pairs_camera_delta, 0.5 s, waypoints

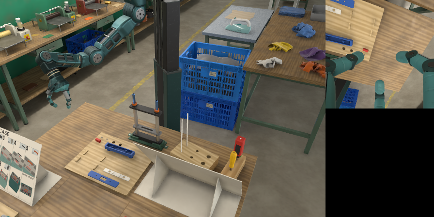R -518 -28 1406, 1 81 59, -77 -36 52, 64, tips 0 -40 153, 35 20 152, -35 20 152. Base. Camera 1166, -2 -81 -59

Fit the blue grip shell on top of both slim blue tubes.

position x=+140 y=+103 z=+70 rotation rx=+0.2 ry=+6.8 rz=+5.1 grip=+1 thumb thumb_x=+0 thumb_y=+0 thumb_z=+0 index index_x=+0 index_y=+0 index_z=+0 middle middle_x=+0 middle_y=+0 middle_z=+0 | base forward=+0 left=+0 turn_left=+0.0
